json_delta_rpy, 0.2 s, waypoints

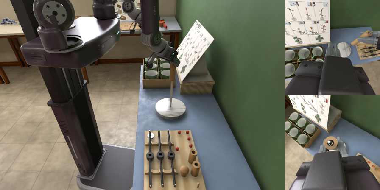R 404 114 299, 39 58 -72, 83 -56 0, 31. L 310 285 369, 77 -9 -63, -11 -99 0, 4. Base. Camera 446 -699 686, -20 79 -58, 97 22 -4

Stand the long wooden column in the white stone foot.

{"right": {"position": {"x": 0.7, "y": 1.0, "z": -49.8}, "rotation": {"roll": -0.1, "pitch": 0.0, "yaw": 0.0}, "grip": 0.19}, "left": {"position": {"x": 0.5, "y": 0.2, "z": -0.3}, "rotation": {"roll": -0.1, "pitch": 0.0, "yaw": 0.0}, "grip": 0.07}, "base": {"forward": 0.1, "left": 0.1, "turn_left": 0.0}}
